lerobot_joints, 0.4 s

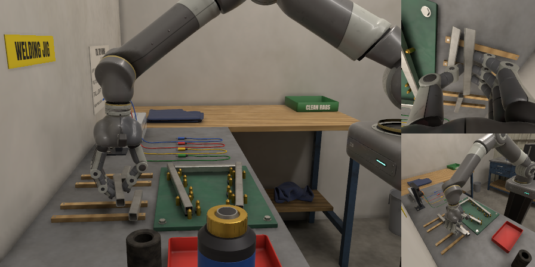R joints 24 50 22 81 -36 59 -25, 708 -109 73, 5 1 -100, 98 21 5, 14, tips 0 -20 175, 30 17 178, 0 17 178, -30 17 178. Torso joints 809. Base. Camera 548 740 417, -5 -97 -25, -100 5 0
{"j1.pos": 24.4, "j2.pos": 49.9, "j3.pos": 22.2, "j4.pos": 81.1, "j5.pos": -36.4, "j6.pos": 58.6, "j7.pos": -24.9, "grip.pos": 9, "thumb_x.pos": 0.0, "thumb_y.pos": -20.2, "thumb_z.pos": 174.8, "index_x.pos": 30.3, "index_y.pos": 17.4, "index_z.pos": 177.7, "middle_x.pos": 0.0, "middle_y.pos": 17.4, "middle_z.pos": 177.7, "ring_x.pos": -30.3, "ring_y.pos": 17.5, "ring_z.pos": 177.7, "t1.pos": 809.1, "forward.pos": 0.0, "left.pos": 0.0, "turn_left.pos": 0.0}

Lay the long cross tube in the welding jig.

{"j1.pos": 33.5, "j2.pos": 44.7, "j3.pos": 27.2, "j4.pos": 90.8, "j5.pos": -37.2, "j6.pos": 55.8, "j7.pos": -43.9, "grip.pos": 0, "thumb_x.pos": 0.0, "thumb_y.pos": -1.3, "thumb_z.pos": 166.8, "index_x.pos": 30.3, "index_y.pos": 6.6, "index_z.pos": 173.7, "middle_x.pos": 0.0, "middle_y.pos": 6.6, "middle_z.pos": 173.6, "ring_x.pos": -30.3, "ring_y.pos": 6.7, "ring_z.pos": 173.6, "t1.pos": 809.1, "forward.pos": 0.0, "left.pos": 0.0, "turn_left.pos": 0.0}
